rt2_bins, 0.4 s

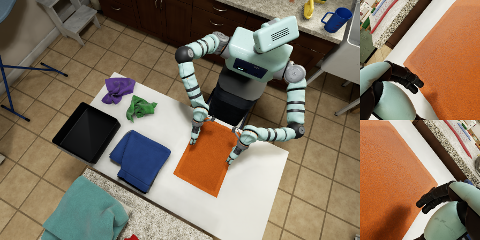R 617 -117 872, -1 0 -100, 99 11 -1, 58, tips 13 4 104, 18 74 105, 4 74 105. L 624 111 873, 0 0 -100, -100 9 0, 57, tips 13 -4 104, 18 -75 105, 4 -74 105. Base. Camera 972 -49 2014, -34 -16 -93, -45 89 1

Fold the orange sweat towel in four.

0 145 128 108 128 127 111 70 128 128 128 128 128 128 128 128 128 145 127 108 129 129 142 72 128 128 128 128 128 128 128 128 128 128 128 128
